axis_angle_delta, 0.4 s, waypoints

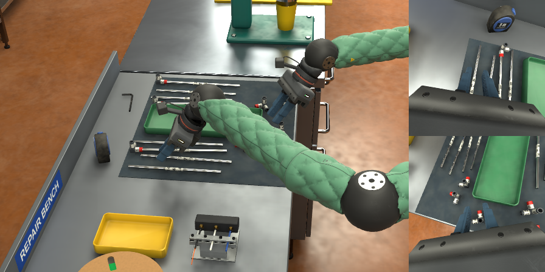R 797 534 947, 21 58 -79, 94 -33 0, 27. L 864 859 940, 43 42 -80, 70 -71 0, 24. Camera -308 1536 1990, 66 -46 -60, -60 -80 -5

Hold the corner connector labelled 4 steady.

right position: 0.0 0.0 -1.0
left position: 0.1 0.0 -0.9
